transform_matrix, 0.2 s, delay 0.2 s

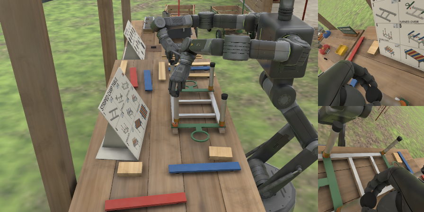R 513 -199 1016, 0 0 -100, -64 77 0, 21, tips 15 28 124, 24 65 125, 6 65 125, -10 43 56, -22 41 50. L 518 180 1017, 0 0 -100, -55 -84 0, 22, tips 15 -28 124, 24 -64 125, 6 -64 124, -10 -43 56, -22 -42 51. Base. Camera 617 1492 1717, -1 -86 -51, -100 2 -1
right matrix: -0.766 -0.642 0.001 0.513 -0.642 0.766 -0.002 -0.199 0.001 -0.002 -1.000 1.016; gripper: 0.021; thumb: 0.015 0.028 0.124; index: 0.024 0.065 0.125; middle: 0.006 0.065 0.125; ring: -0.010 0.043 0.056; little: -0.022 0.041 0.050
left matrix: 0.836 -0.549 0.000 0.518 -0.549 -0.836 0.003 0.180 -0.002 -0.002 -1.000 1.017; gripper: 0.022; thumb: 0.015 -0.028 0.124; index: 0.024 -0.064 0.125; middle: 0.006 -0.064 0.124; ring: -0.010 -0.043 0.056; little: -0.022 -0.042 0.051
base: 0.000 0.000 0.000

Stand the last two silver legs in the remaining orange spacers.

right matrix: -0.767 -0.641 0.001 0.514 -0.641 0.767 -0.002 -0.198 0.001 -0.002 -1.000 1.016; gripper: 0.007; thumb: 0.017 0.057 0.113; index: 0.021 0.048 0.119; middle: 0.006 0.051 0.119; ring: -0.010 0.044 0.055; little: -0.021 0.041 0.051
left matrix: 0.835 -0.550 -0.001 0.518 -0.550 -0.835 0.003 0.183 -0.002 -0.002 -1.000 1.016; gripper: 0.007; thumb: 0.019 -0.056 0.113; index: 0.021 -0.047 0.119; middle: 0.006 -0.052 0.119; ring: -0.010 -0.044 0.056
